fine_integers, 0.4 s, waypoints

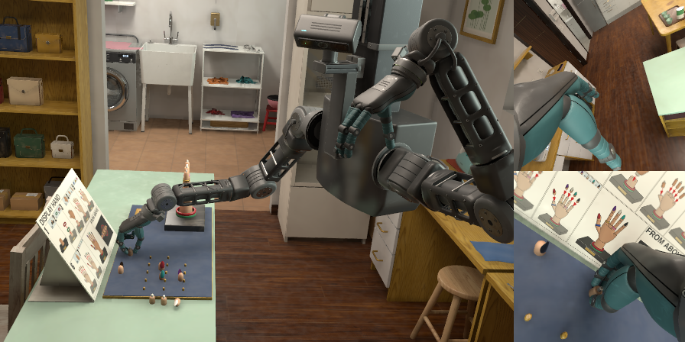R 564 -466 34, 2 -1 -100, 93 -37 2, 13, tips 15 33 124, 24 61 125, 6 61 125, -10 40 66. L 338 408 672, 0 0 -100, -100 0 0, 96, tips 15 12 123, 21 -106 124, 4 -106 125, -13 -107 122. Base. Camera 980 1189 980, -44 -83 -35, -89 45 7
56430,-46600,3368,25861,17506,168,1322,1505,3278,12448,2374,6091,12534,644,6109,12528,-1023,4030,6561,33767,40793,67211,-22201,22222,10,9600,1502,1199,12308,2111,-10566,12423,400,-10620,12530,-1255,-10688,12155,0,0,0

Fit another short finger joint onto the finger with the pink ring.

56429,-46603,3768,25861,17507,167,0,1605,4378,12048,2274,5491,12334,644,5509,12228,-1023,4035,6028,33789,40798,67198,-22201,22222,10,9600,1500,1195,12309,2112,-10563,12425,400,-10617,12531,-1257,-10688,12155,-5,-11,0
